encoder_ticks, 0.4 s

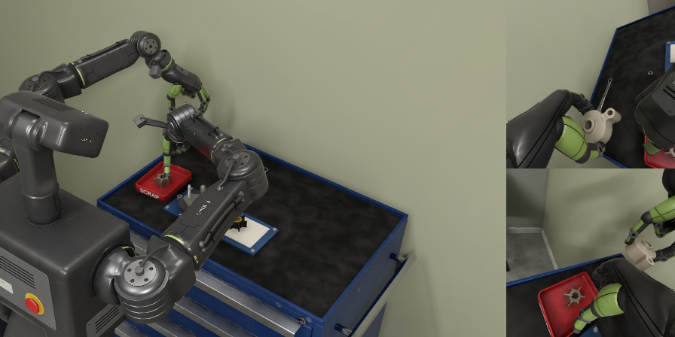R joints 103 3 -103 72 92 -47 36, 545 141 1042, -10 10 -99, 78 63 -1, 55, tips 15 -1 124, 15 95 125, 6 44 75, -10 40 66, -21 39 59. L joints 101 26 -88 47 110 -68 -27, 668 169 1126, 0 -1 -100, -69 73 -1, 54, tips 16 -13 124, 24 -82 125, 7 -82 125, -10 -43 56, -22 -42 51. Torso joints 446. Base. Camera -595 -804 2111, 69 41 -59, 55 -84 6
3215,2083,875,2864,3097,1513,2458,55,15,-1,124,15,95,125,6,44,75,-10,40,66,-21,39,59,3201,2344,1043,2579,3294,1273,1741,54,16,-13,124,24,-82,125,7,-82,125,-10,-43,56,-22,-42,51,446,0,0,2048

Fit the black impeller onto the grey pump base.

3335,2154,797,3034,2986,1448,2823,41,15,6,121,16,75,107,6,44,75,-10,40,66,-21,39,59,3202,2344,1044,2579,3294,1272,1741,39,17,-35,120,22,-70,124,6,-71,123,-11,-42,56,-21,-41,52,445,0,0,2048
